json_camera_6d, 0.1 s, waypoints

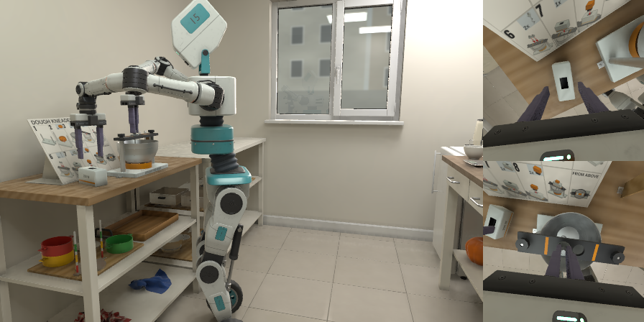R -507 -144 1729, 0 99 16, 30 -15 94, 13. L -612 -26 1484, 0 99 16, 62 -12 77, 74. Base. Camera 1189, 0 -99 -16
{"right": {"position": [-0.507, -0.144, 1.729], "rotation": [-0.953, -0.046, 0.300, 0.303, -0.153, 0.941], "gripper": 0.013}, "left": {"position": [-0.612, -0.026, 1.484], "rotation": [-0.783, -0.097, 0.614, 0.622, -0.124, 0.773], "gripper": 0.074}, "base": [0.000, 0.000, 0.000]}

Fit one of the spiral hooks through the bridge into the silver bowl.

{"right": {"position": [-0.506, -0.142, 1.729], "rotation": [-0.953, -0.042, 0.301, 0.304, -0.150, 0.941], "gripper": 0.030}, "left": {"position": [-0.611, -0.027, 1.485], "rotation": [-0.779, -0.095, 0.620, 0.627, -0.124, 0.769], "gripper": 0.074}, "base": [0.000, 0.000, 0.001]}
